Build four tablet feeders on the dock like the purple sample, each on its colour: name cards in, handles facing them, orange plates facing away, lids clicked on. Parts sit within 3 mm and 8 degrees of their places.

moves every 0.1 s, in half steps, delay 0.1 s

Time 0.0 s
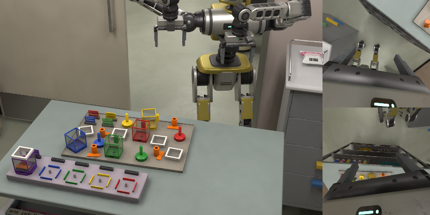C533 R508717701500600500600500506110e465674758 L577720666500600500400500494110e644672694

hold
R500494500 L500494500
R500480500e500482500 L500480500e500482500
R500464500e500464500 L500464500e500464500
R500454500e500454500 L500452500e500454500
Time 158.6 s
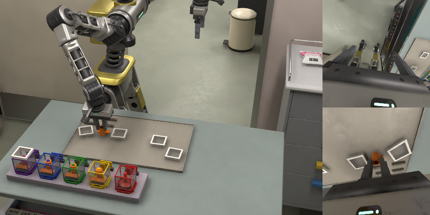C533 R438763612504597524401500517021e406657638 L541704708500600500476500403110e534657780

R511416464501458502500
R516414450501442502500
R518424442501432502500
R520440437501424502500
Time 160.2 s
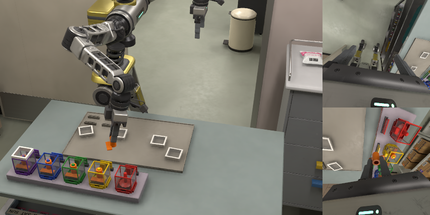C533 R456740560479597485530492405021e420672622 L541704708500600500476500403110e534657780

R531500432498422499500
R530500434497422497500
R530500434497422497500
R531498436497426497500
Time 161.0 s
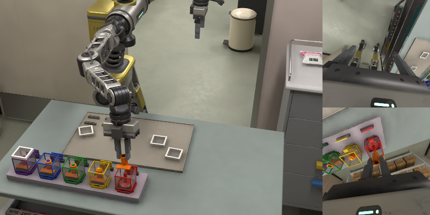C533 R467740535505596474595487472021e432693615 L541704708500600500476500403110e534657780

R503508495500494500500
R500512500
hold
R500502500
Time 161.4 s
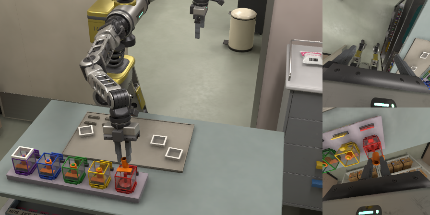C533 R467742534506596474596488477021e435698614 L541704708500600500476500403110e534657780

hold
hold
R500514500
R500526500
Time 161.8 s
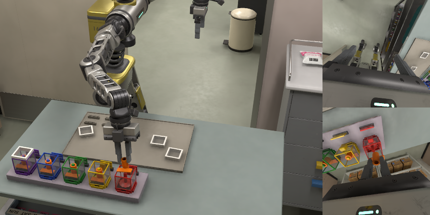C533 R467742534506596474596487477021e435697614 L541704708500600500476500403110e534657780

R500524500
R498514501500502500500
R496506501
R494504502
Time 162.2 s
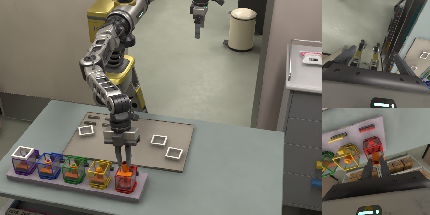C533 R467746535506596474596488476021e434697614 L541704708500600500476500403110e534657780

R496506499501500502500
R498508499501500504500
R501510498502500508500
R503512497501500512500
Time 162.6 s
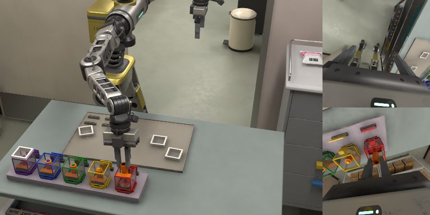C533 R466748534503597475597491476021e436700614 L541704708500600500476500403110e534657780

R506518498504500514500
R506522498504500515500
R506526500
R502528499
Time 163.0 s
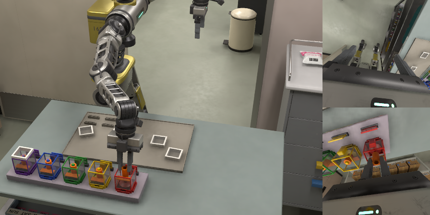C533 R468752534495597477597499475021e444704614 L541704708500600500476500403110e534657780

R498528501
R500526500
R500518500
R500512500
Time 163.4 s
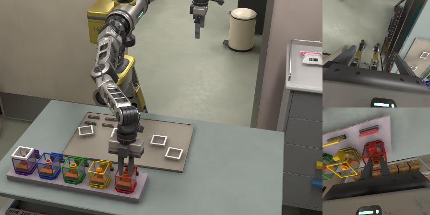C533 R468758534494597477597500475021e445706614 L541704708500600500476500403110e534657780

hold
R500504500
hold
hold
R500504500500500500510
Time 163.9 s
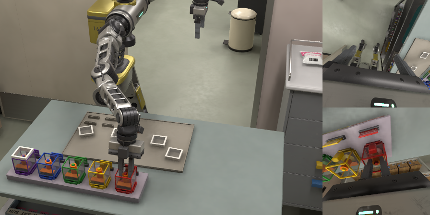C533 R468758534494597477597500475021e445706614 L541704708500600500476500403110e534657780

R500504500500500500505
hold
hold
hold
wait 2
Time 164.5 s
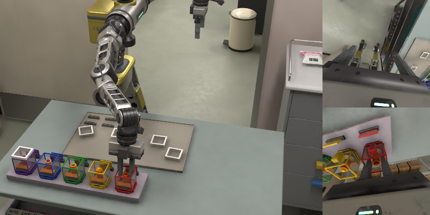C533 R468759534494597477597500475026e445706614 L541704708500600500476500403110e534657780

R500486500
R500472500
R500456500
R501452504
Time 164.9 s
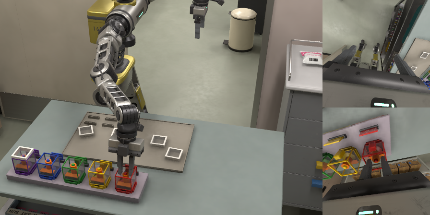C533 R467755534494597477597500475026e444705614 L541704708500600500476500403110e534657780

R507464517504510499500
R514482536506524498512
R525492562507542496500
R534498588511558495512
